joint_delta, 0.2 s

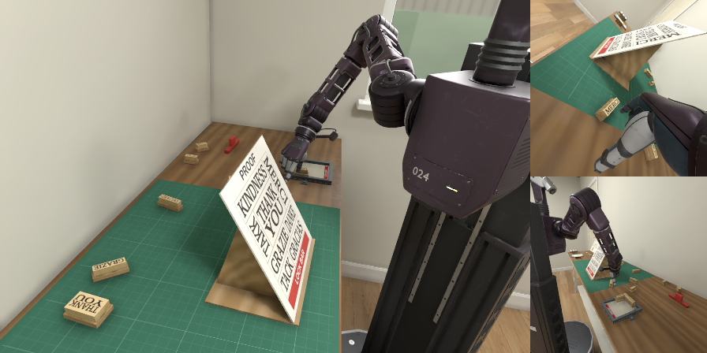R joints 60 136 -124 119 -5 23 45, 91 -433 868, 7 -11 -99, 89 46 1, 55, tips 13 -7 104, 13 85 105, 5 37 62, -8 34 55, -18 33 50. Torso joints 669. Base. Camera 692 266 1363, -51 -71 -48, -83 55 7

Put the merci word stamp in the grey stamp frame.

R467448538571559390578499t500500500i500501500m500500500r500500499l500500500 B500500500
